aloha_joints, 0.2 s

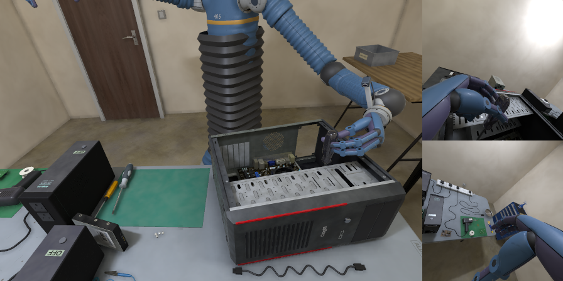R joints 106 19 -83 75 -109 84 -125, 870 12 627, 0 0 -100, 100 0 0, 116, tips 15 -27 139, 23 111 142, 6 111 142, -11 112 137. L joints -17 44 47 83 102 -42 17, 516 904 236, 78 -55 -30, -59 -80 -6, 29, tips 14 -19 145, 24 -63 142, 6 -62 141, -10 -36 58. Torso joints 468. Camera 1057 1096 598, -50 -67 -55, -76 64 -9
[-0.297, 0.761, 0.819, 1.448, 1.774, -0.737, 0.304, 0.25, 0.014, -0.019, 0.145, 0.024, -0.063, 0.142, 0.006, -0.062, 0.141, -0.010, -0.036, 0.058, 1.849, 0.329, -1.453, 1.302, -1.905, 1.474, -2.173, 1.00, 0.015, -0.027, 0.139, 0.023, 0.111, 0.142, 0.006, 0.111, 0.142, -0.011, 0.112, 0.137, 0.468]

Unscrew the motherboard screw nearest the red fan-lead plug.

[-0.352, 0.750, 0.809, 1.518, 1.656, -0.607, 0.447, 0.12, 0.016, -0.038, 0.145, 0.022, -0.051, 0.137, 0.006, -0.052, 0.137, -0.010, -0.036, 0.058, 1.849, 0.329, -1.453, 1.302, -1.905, 1.474, -2.173, 1.00, 0.015, -0.027, 0.139, 0.023, 0.111, 0.142, 0.006, 0.111, 0.142, -0.011, 0.111, 0.137, 0.468]
